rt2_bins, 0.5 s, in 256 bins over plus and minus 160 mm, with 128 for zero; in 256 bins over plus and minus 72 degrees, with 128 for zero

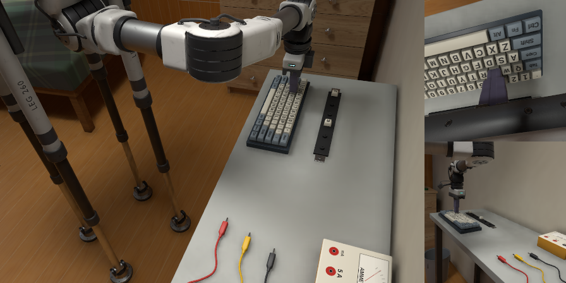R 527 411 48, 0 0 -100, -42 91 0, 0. Base. Camera 1001 -299 662, -56 46 -69, 70 71 -9

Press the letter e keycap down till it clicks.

0 113 106 187 128 128 128 111 128 128 128
